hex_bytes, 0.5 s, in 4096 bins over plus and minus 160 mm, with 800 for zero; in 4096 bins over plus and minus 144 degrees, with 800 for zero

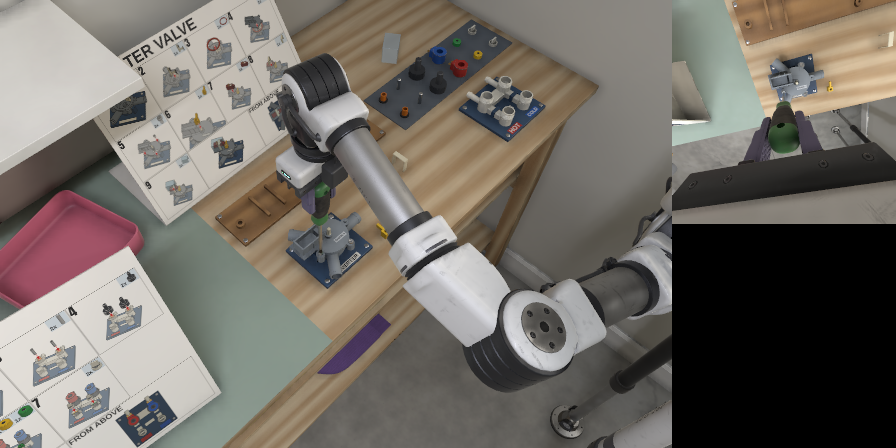R -27 708 509, -1 100 1, 72 0 70, 31. Base. Camera 931, 0 84 55, 100 0 0

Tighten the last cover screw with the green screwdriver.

8157D98027EC801B63CD7800800800
